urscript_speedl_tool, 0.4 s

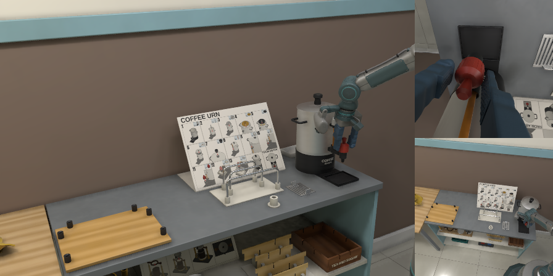R 481 583 1513, -5 97 26, -98 1 -20, 44. Base. Camera 1550, -1 33 94, 100 4 0

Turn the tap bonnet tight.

speedl(in_tool([0.037, -0.008, -0.009, -0.47, 0.01, -1.78]), a=5)
rq_move(131)
set_base([0.000, 0.000, 0.000])
